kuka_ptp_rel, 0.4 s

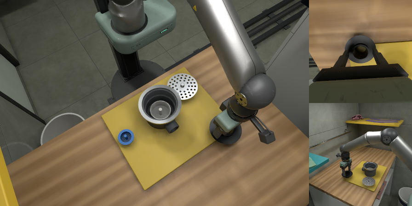R joints -1 42 -3 77 3 61 -2, 655 -10 60, 0 0 -100, 0 -100 0, 72. Torso joints 438. Camera 725 -283 675, -39 20 -90, 56 83 -6

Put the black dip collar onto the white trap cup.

PTP_REL {A1 -0.01, A2 0.40, A3 0.02, A4 0.19, A5 0.02, A6 -0.58, A7 0.01}
